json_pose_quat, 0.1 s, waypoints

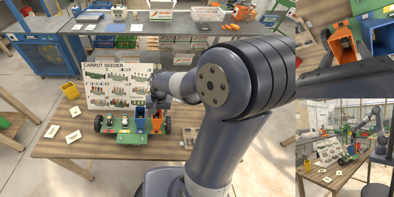R 394 122 153, -1 0 -100, -2 100 0, 64. Base. Camera 18 157 716, 65 2 -76, 4 -100 0
{"arm": {"position": [0.394, 0.122, 0.153], "rotation": [0.006, 0.008, -1.000, 0.001], "gripper": 0.064}, "base": [0.000, 0.000, 0.000]}

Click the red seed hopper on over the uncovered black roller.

{"arm": {"rotation": [0.005, 0.008, -1.000, 0.001]}, "base": [0.000, 0.000, -0.001]}
